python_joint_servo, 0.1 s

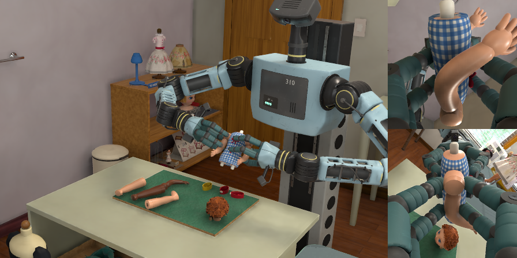R joints 62 51 -72 107 145 -51 -32, 405 3 208, -21 95 -21, 67 30 68, 16, tips 19 -14 130, 19 18 131, -19 15 131, -19 -15 131. L joints 1 58 -26 129 143 -27 134, 397 52 199, 30 -95 6, 66 26 71, 29, tips 19 22 130, 19 -23 131, -19 -20 130, -19 26 130. Torso joints 496. Base. Camera 1448 972 733, -65 -69 -32, -73 68 2
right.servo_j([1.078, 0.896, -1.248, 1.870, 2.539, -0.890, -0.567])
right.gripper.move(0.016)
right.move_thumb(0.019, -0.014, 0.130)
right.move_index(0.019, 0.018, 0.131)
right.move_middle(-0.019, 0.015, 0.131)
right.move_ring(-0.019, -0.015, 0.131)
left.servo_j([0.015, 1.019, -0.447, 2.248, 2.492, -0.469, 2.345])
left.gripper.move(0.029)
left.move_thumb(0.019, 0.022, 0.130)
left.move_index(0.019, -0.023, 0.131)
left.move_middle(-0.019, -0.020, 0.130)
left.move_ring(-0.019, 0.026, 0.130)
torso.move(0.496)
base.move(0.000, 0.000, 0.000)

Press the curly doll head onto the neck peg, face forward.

right.servo_j([1.075, 0.899, -1.247, 1.871, 2.538, -0.888, -0.569])
right.move_thumb(0.019, -0.016, 0.130)
right.move_index(0.019, 0.020, 0.131)
right.move_middle(-0.019, 0.017, 0.131)
right.move_ring(-0.019, -0.017, 0.131)
left.servo_j([0.017, 1.018, -0.448, 2.248, 2.493, -0.466, 2.347])
left.gripper.move(0.014)
left.move_thumb(0.018, -0.006, 0.116)
left.move_index(0.019, 0.020, 0.105)
left.move_middle(-0.015, 0.020, 0.106)
left.move_ring(-0.019, -0.015, 0.109)
